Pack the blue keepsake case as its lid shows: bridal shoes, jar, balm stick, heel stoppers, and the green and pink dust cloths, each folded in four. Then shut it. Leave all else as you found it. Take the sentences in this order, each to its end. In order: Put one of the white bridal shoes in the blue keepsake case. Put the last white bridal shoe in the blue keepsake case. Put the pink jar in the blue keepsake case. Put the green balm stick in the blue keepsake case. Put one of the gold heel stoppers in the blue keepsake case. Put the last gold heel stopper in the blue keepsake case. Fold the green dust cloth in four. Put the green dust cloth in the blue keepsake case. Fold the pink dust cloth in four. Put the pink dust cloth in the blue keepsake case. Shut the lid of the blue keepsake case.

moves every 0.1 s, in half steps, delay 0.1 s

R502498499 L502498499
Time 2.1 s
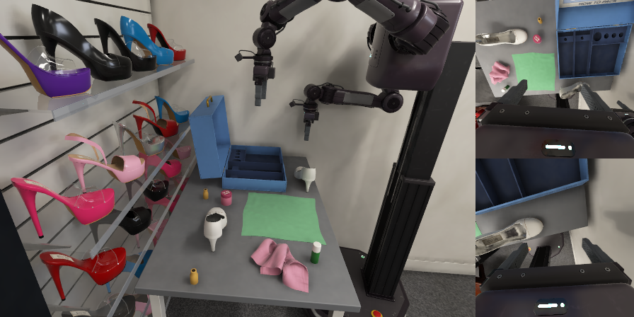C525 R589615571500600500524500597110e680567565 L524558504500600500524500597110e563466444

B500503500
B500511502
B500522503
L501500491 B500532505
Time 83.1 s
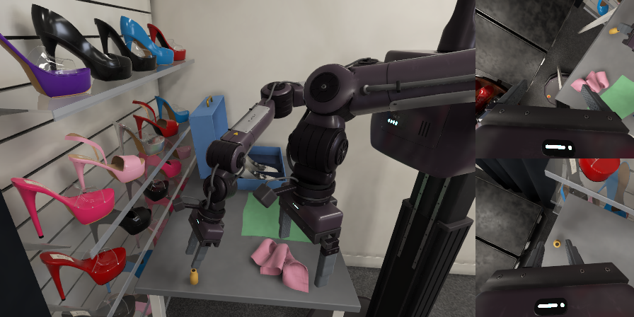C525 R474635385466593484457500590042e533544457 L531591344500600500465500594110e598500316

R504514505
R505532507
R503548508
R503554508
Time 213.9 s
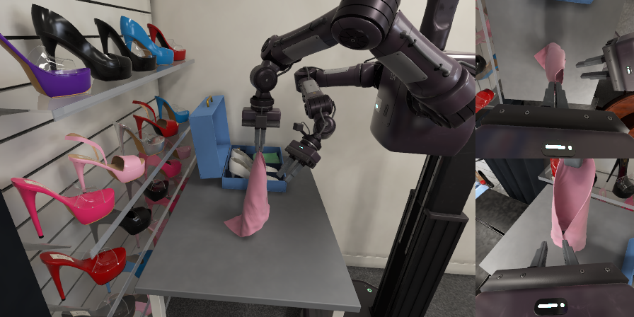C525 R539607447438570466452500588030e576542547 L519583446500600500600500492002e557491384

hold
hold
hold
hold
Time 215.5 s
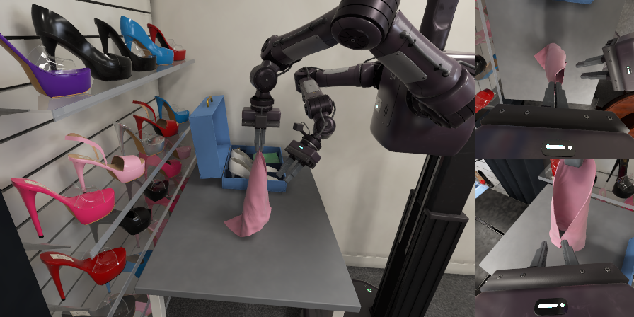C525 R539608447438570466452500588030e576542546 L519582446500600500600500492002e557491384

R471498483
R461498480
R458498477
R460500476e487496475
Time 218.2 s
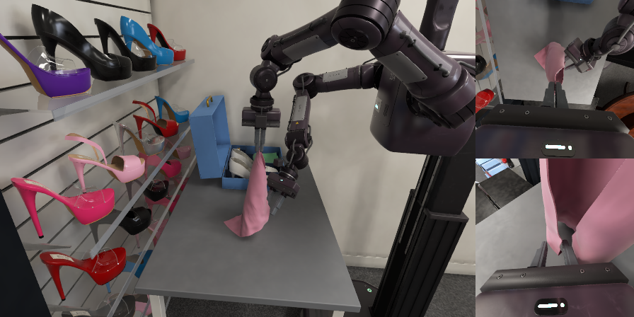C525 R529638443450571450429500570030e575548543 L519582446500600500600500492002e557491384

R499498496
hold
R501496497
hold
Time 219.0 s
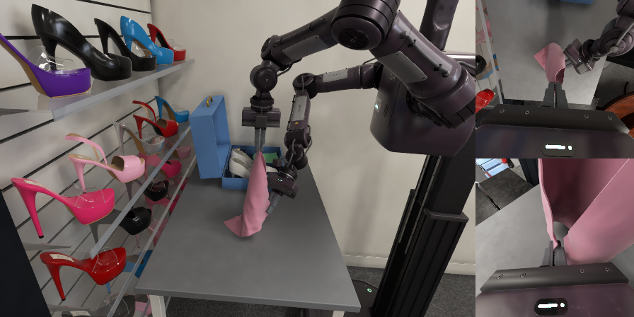C525 R528638442450571450429500570002e575548542 L519582446500600500600500492002e557491384

hold
hold
hold
hold
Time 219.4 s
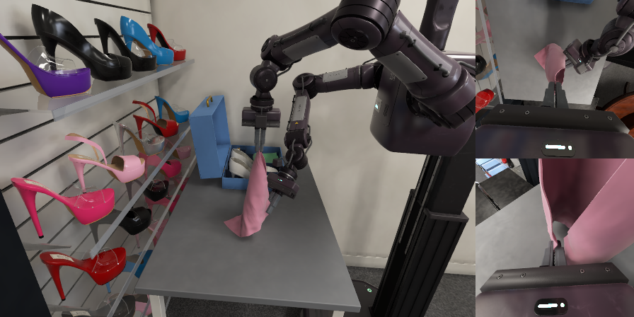C525 R528638442450571450429500570002e575548542 L519582446500600500600500492002e557491384

hold
hold
R506492500503498497500 L500496494500492500500
R513486500506498494500 L495494487498484501500
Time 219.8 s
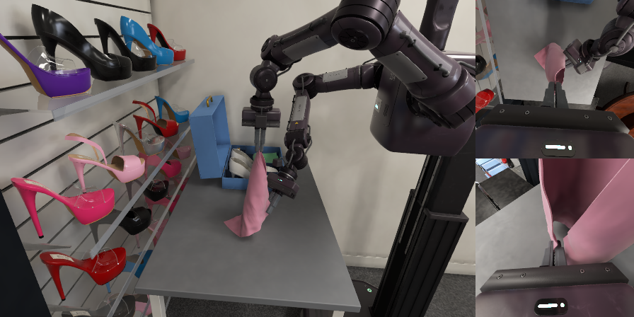C525 R528638442451571450429500570002e575548542 L519582446500600500600500493002e557491384

R520478497510498492500 L490492478498474501500
R527474497513496489500 L486492473497468499500
R527470499514496486500 L485490469496466499500
R527470499514496486500 L487490471496464499500
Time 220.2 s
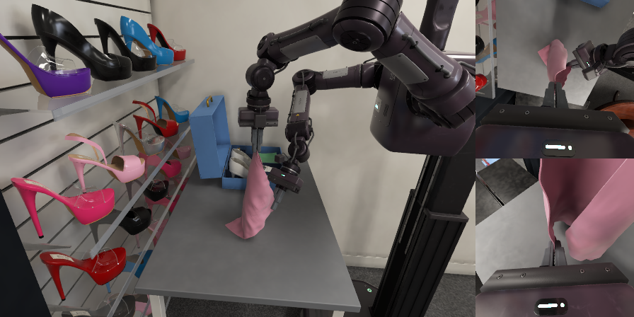C525 R533633442457578455427500568002e573545541 L516581441501600498599499513002e557492382

R529468498515496488500e486468479 L487492471496464499500e500500500
R529466498515496488500e486466478 L489494470496464499500e502492506
R532464499514496486500e487468477 L491496469496464499500e504490505
R532464499514496486500e487470477 L492496471497464499500e501496504
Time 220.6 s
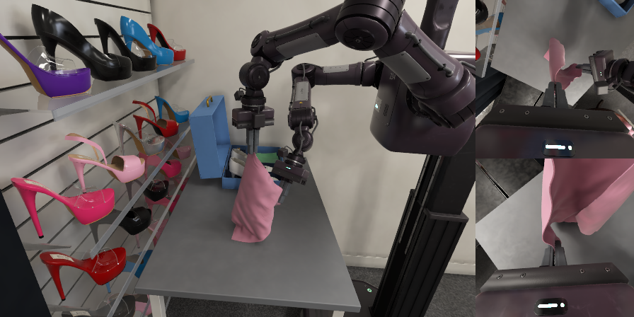C525 R538626441466586462425499566002e571538538 L513580434502600495592500540002e558491381

R532462499515496488500e487468475 L494500470497466497500
R533458499515496488500e488468472 L496502470497466497500
R535456498515496488500e490466472 L497504469497464499500e494510500
R535456498515496488500e492466471 L499506468497464499500e495512491
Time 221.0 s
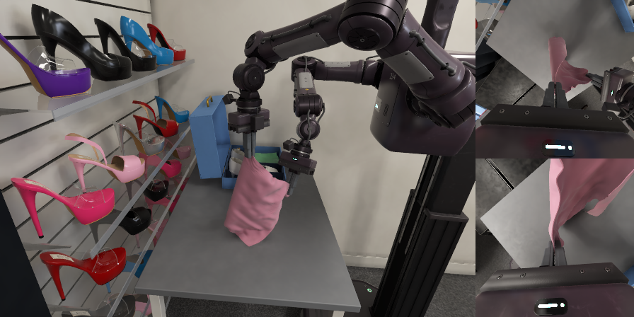C525 R545617441475593471423499564002e568531532 L511580427506600494578499562002e559491380

R535454498515496488500e493466469 L502504470497464499500e497506492
R535454498515498488500e495468468 L506506470497464497500e501500496
R535454498515498488500e496466465 L510506473497464497500e500502494
R535454496515496488500e499454460 L510506475497466497500
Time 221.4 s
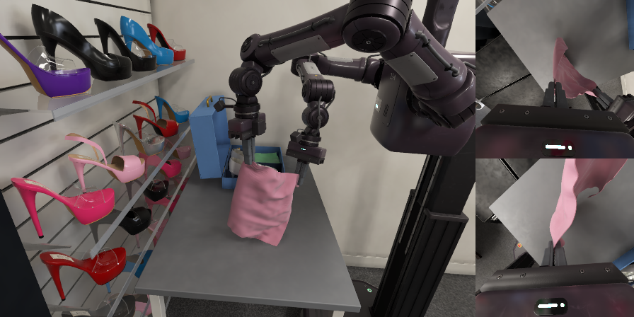C525 R552608440484597481422499562002e567523525 L511582420509599494558500582002e559492377

R533454492515496488500e503442454 L515506476499466496500
R531454493515496488500e507440455 L518506474499464496500
R533452490515496488500e512438455 L521506476499464496500
R533452490515496488500e517436453 L522506479499464496500
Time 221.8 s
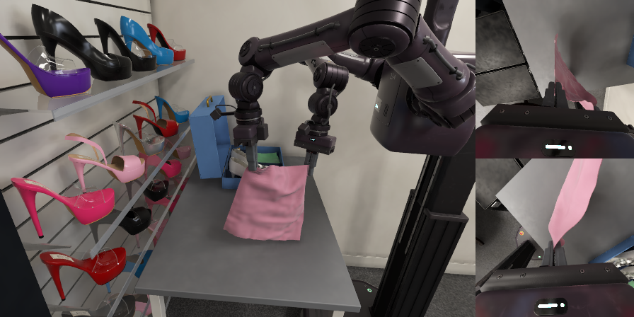C525 R559598439493599492420499560002e567511516 L514583414513599496534499594002e560494371

R533454490515496488500e520442455 L524506479499466496500
R531456491513496489500e522448456 L524506479499468496500
R525464493512496492500e521458463 L520504484499472498500
R518474496508498493500e516472473 L514504491499480498500
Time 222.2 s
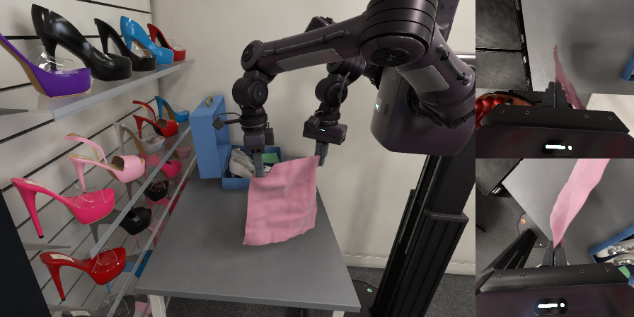C525 R565588436502600503418499557002e572498506 L518585409517599499509499600002e562496365

R511486500e508486487 L507500495
L504498501498496501500
hold
R503500503500498500500 L503498503500500500500
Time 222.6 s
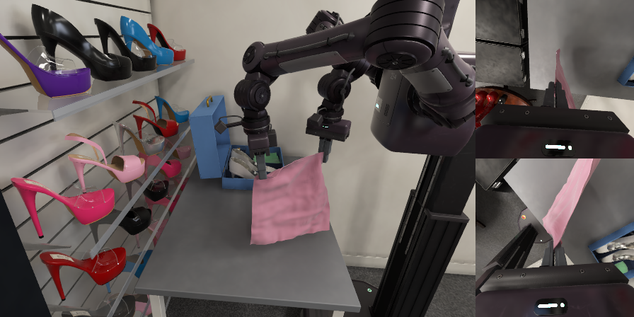C525 R567585436504600506418500557002e574494503 L519586408517599499502500600002e563497362

L503498501
hold
hold
hold
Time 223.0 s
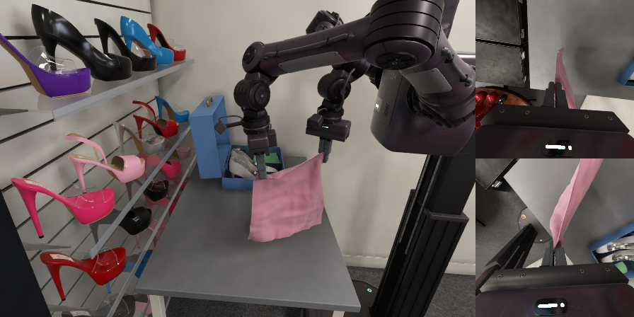C525 R567586436504600506417500556002e574494502 L519586408517598500502500600002e563497362

hold
hold
hold
hold
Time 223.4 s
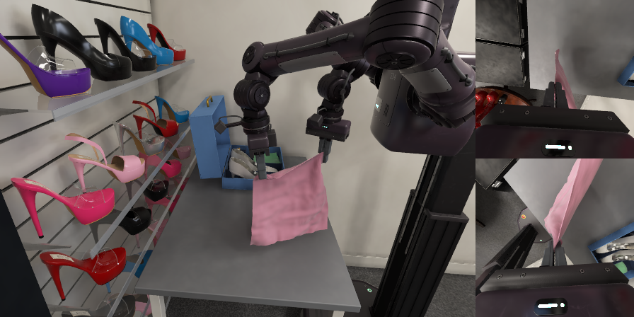C525 R567586436504600506417500556002e574494502 L519586408517598500502500600002e563497362

hold
hold
hold
hold
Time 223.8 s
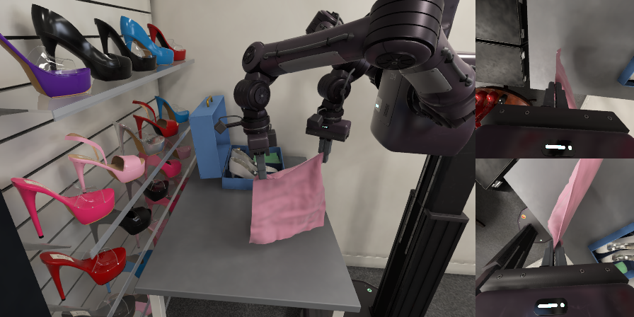C525 R567586436504600506417500556002e574494502 L519586408517598500502500600002e563497362

R493508517e503494508 L495508517501500502500
R482520534e507488519 L484520533499500503500
R472532552e501498532 L472530552499500504500
R464540566 L465538568500500506500
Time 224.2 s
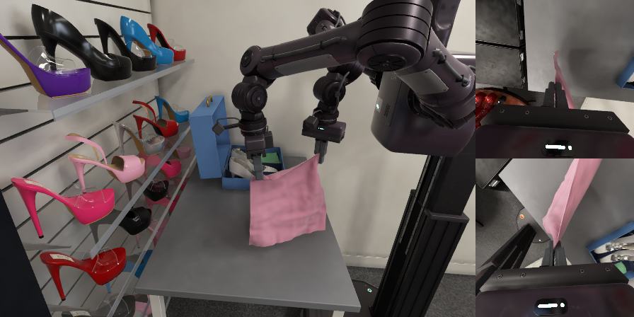C525 R564589440504600506417500556002e575493505 L517589412516599499502500600002e561498365

R460542574 L462544573500500506500
R462542571 L462544571500500506500
R465544568 L463544568501500508500
R466544565 L466544565501500508500
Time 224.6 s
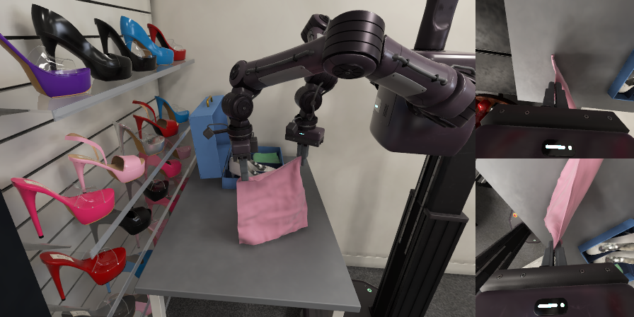C525 R555598456505600506417501556002e573496515 L507598428512599499503500600002e553503379

R466546565 L467546563501500508500
R466548565 L465546563500500506500
R467548563 L467548563500500506500
R467550561 L468550560501500508500
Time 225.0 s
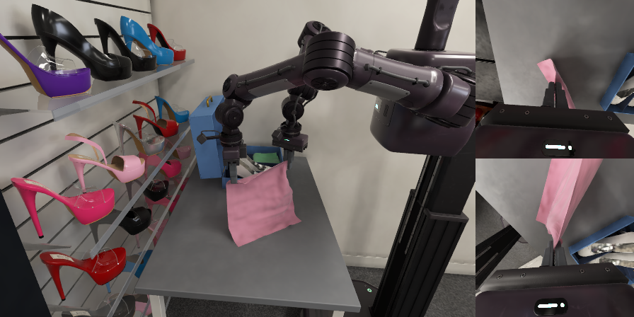C525 R547609469504600506417500556002e572501523 L499609442508600499503500600002e548511393

R470552558 L470550558501500508500e492568573
R470552553 L472552552500498506500
R471554551 L473556550500498506500
R475554549e495546521 L474554547500500506500
